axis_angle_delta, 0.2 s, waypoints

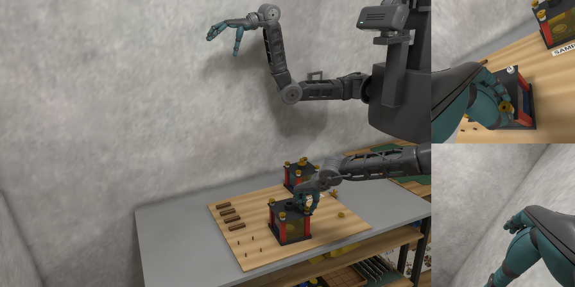R 666 -286 709, 59 -6 -81, 80 -7 59, 96, tips 15 -12 123, 21 106 124, 4 106 125, -13 107 122. L 525 83 144, 0 1 -100, -34 94 1, 17, tips 16 -31 124, 24 -62 125, 6 -63 124, -10 -43 56. Base. Camera 1069 879 830, -25 -88 -39, -94 31 -10

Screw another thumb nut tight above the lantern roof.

right position: 0.0 0.0 0.1
left position: 0.1 -0.1 0.1; rotation: 0.00 0.00 -1.00 15.6; gripper: 0.2; thumb: -0.1 -1.7 -0.5; index: -0.1 0.8 -0.2; middle: 0.0 0.6 -0.2; ring: 0.0 0.1 0.0
base: 0.0 0.0 0.0
